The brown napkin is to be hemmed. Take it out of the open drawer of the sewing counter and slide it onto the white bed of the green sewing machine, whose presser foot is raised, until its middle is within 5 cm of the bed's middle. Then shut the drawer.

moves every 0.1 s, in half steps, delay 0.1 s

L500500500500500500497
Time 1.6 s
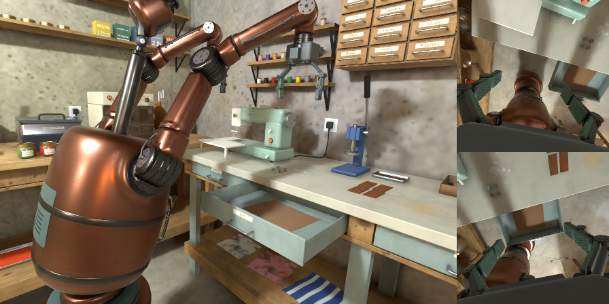C512 R561499474500600500568500426138e482475473 L480494560500600500568500427138e402470551

R500500486500504500500 L506506489
R503502462500508500500 L516516472502500498492e501504508
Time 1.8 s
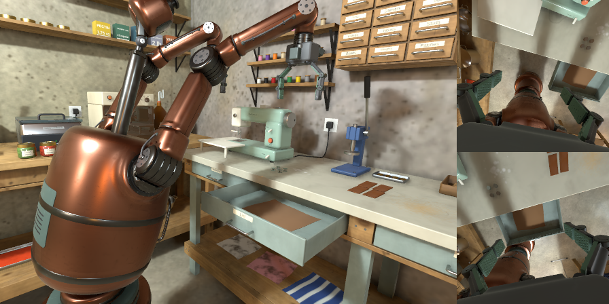C512 R560499475500600500568500426138e482475473 L480494560500600500568500427136e402470551

R506502428500518500500 L531532448503502496500e506510517
R508504394500526500500 L545544423505502495492e514520528
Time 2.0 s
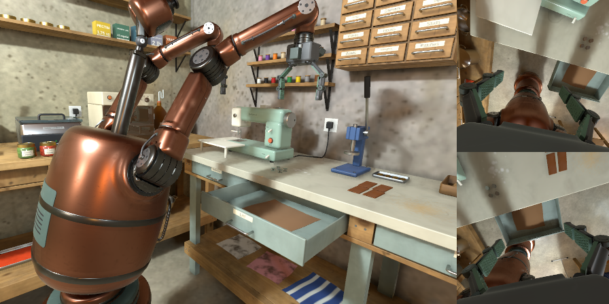C512 R561499472500600500566500425138e482475473 L481495558500600500568500427130e402470551

R511506370500532500500 L555556406507504491500e522518519
R513506356500534500500 L563564393507504491492e533522512
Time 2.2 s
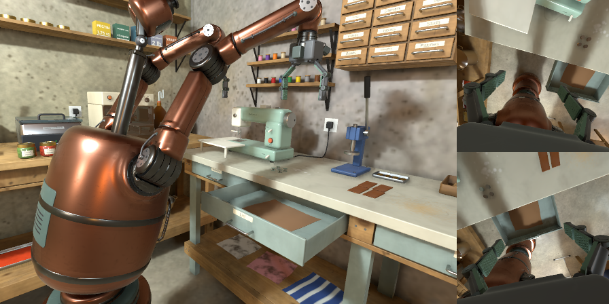C512 R561500464500600500560500420138e482474471 L485499552502600502567500426124e403471553

R514506351500536500500 L565566388507504491500e538518499
R512506346500538500500 L566566384505504491492
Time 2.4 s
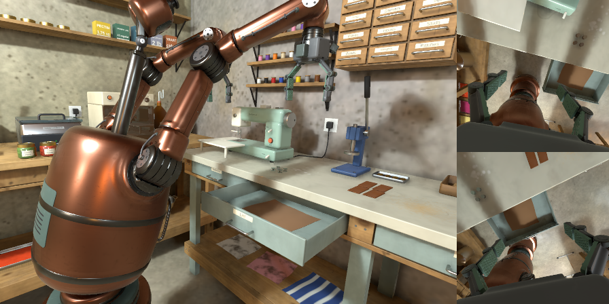C512 R562500453500600501553501415138e483473468 L490504544504600504567500425119e405473554

R512506348498538500500 L568568386505504491500e551516481
R512508348498538500500e534490440 L568568386506504489492e556518475
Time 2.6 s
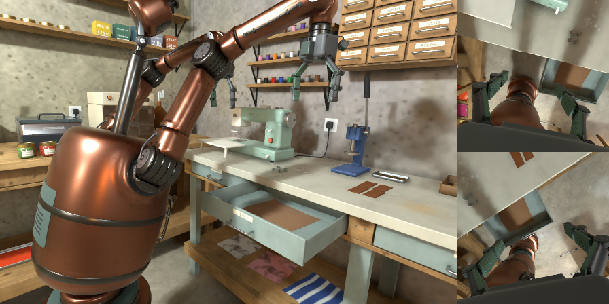C512 R563501441500600501544501410138e485471464 L495509535506600506566500425113e409474553

R510508348498538500500e535492436 L568570386508504489500
R506508347498538500500e535492432 L568570386508504489492
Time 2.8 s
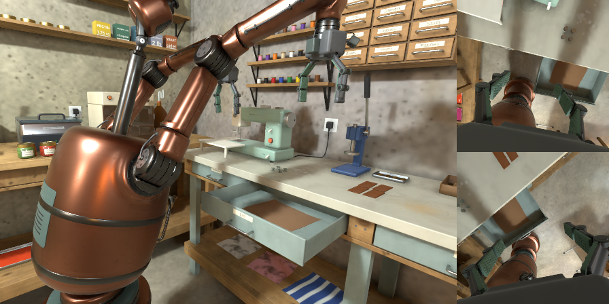C512 R564501429500600501534501406138e487471460 L500515527509599508565500424107e413476551

R496508346498538500500e542502443 L566568386507504491500e567522454
R486506347498538500500e543506451 L566566386505502491492e571528453
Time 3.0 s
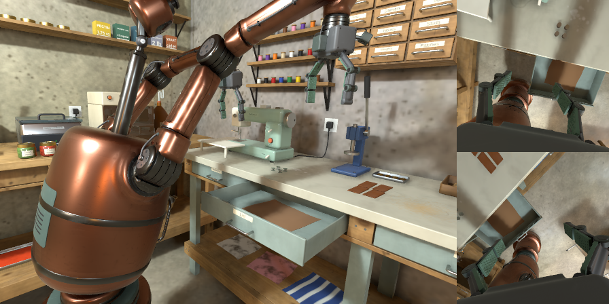C512 R565502417500600501525501403138e490470454 L506520518512599510564500424102e418477548

R476508349498538500500e537506452 L567568388505502491500
R465508354498538500500e529502449 L569570388505504491492
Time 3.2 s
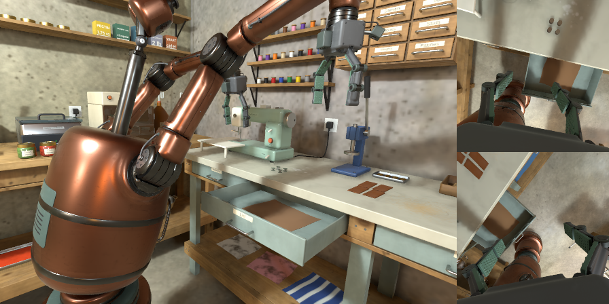C512 R564503405500600501514501401138e493470450 L510525509514598512564500423096e423479544

R451506354498540500500e523500451 L568568386508504489500
R438506359498540500500e528506459 L566568384508504489500e569538424
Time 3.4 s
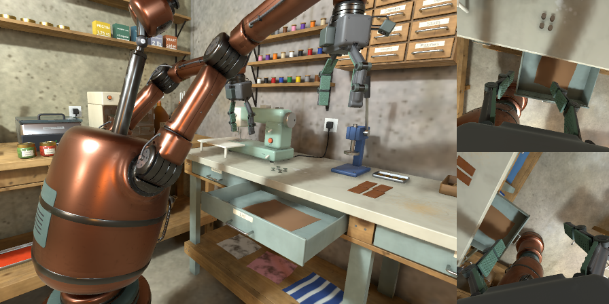C512 R561503394500600501504501400138e496470446 L516531500516598513563500423090e429481539

R446506390498532500500e530512472 L553556408505504491500e567546448
R463504432e524512487 L534538442e555550483
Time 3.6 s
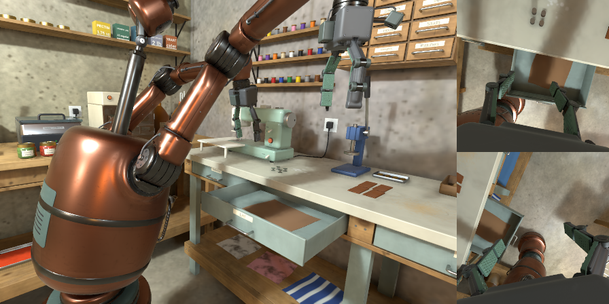C512 R556504383500600501493501400138e497470442 L521536491519597516563501422090e434483532

L515516476e539544509
R481498477498508502500 L513514480501500496495e534538504
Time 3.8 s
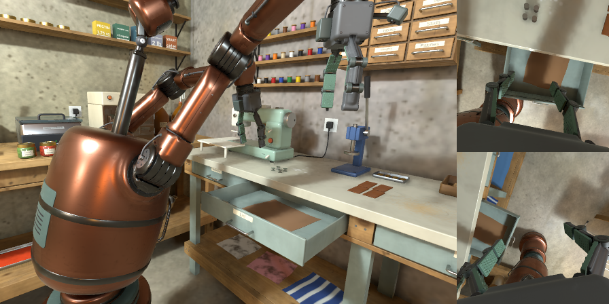C512 R554504377500600501488501401138e499471440 L524539486520597516562501422090e439487529

R461500444498516502500 L528528453503502494500e540540473
R440506405500526502500e510498459 L549554422505502493490e551550438
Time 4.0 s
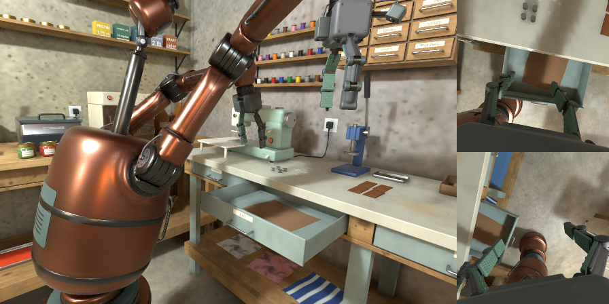C512 R552504376500600500486500401138e500472440 L525540485521596516562500422088e441490530

R427508379500534500500e519506446 L563574404507502491500
R420508372500536500500e519506436 L567588406510502489496
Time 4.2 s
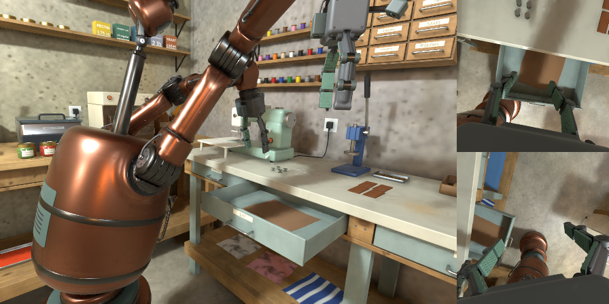C512 R549504371500600500481500402138e500471437 L527543481522596517562500421081e445494526

R418506374500538500500e524512428 L567598418510502487500
R418506376500536500500e527516421 L567608434510502485500
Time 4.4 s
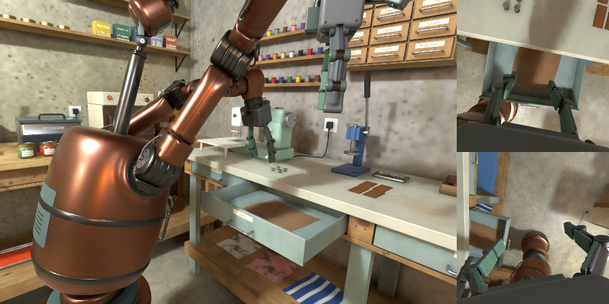C512 R542505358500600500469501405138e502472433 L534551471525595520561500421077e449498519

R420506376500536502500e521516416 L566618446510502485500
R430506390498532502500e509512420 L564624462510502485500
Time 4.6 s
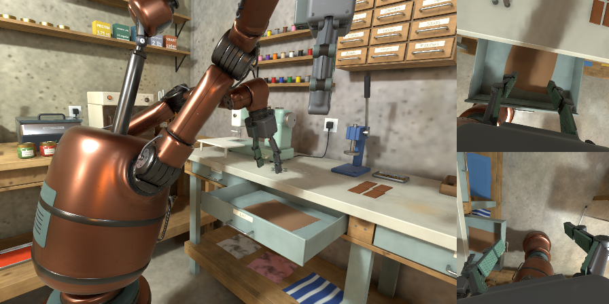C512 R535506349501600501460501408138e503473427 L539559466528593522561500421077e452503512

R441504411498526502500e503510432 L559626478510502485500
R458502438498518502500e506512452 L550612488508502485500
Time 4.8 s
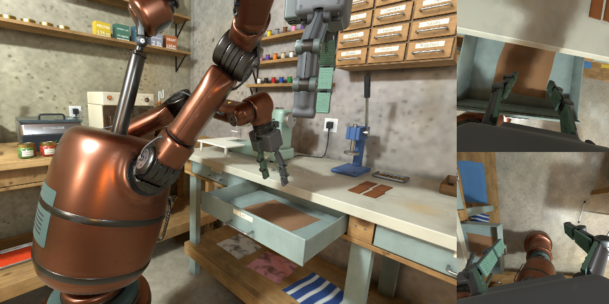C512 R530506340500600501452501412138e504474420 L544569463531592525561501421077e455509507

R474502464e510510473 L539594497508502487500
L526566499
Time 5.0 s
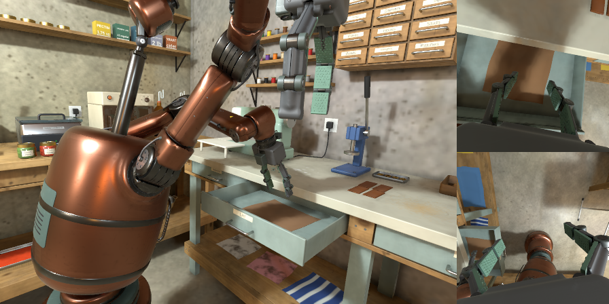C512 R526507335500600501448501415138e504474415 L548578462535590527561500420077e457514504

R495500495498502500500 L514538500
L506516501
